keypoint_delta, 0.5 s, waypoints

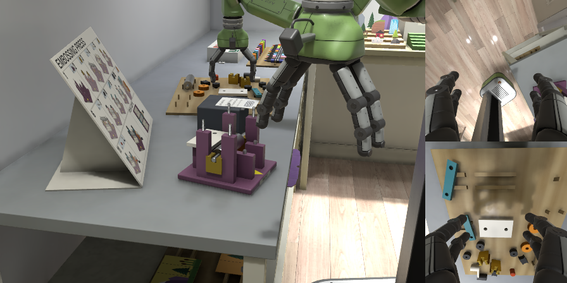R 62 348 1435, 2 100 5, -100 1 3, 102, tips 18 -59 146, 18 59 147, -18 59 147, -18 -59 147. L 136 211 587, 0 100 0, -75 0 66, 126, tips 18 74 147, 18 -74 147, -18 -74 147, -18 74 147. Base. Camera 1229, 0 36 93, 100 0 0

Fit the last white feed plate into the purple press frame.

R504509518502502496494499506t500500500i500501500m500500500r500500500 L500500500 B500500500
